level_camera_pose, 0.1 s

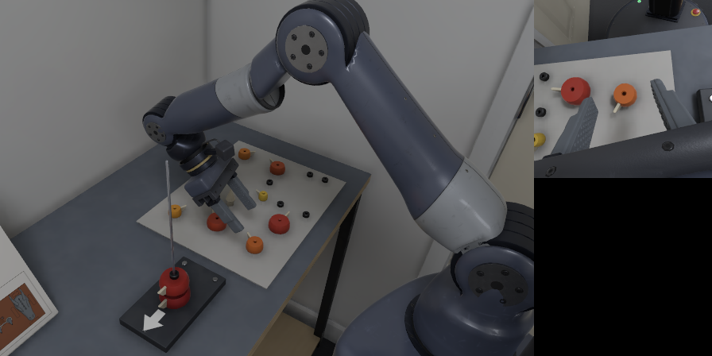R 1 572 643, 63 75 -20, -31 1 -95, 60. Base. Camera 661, 5 60 80, 100 -8 0
R500643411563575480469501405060 B500500500

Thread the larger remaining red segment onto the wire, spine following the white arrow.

R506644415566575498495502400060
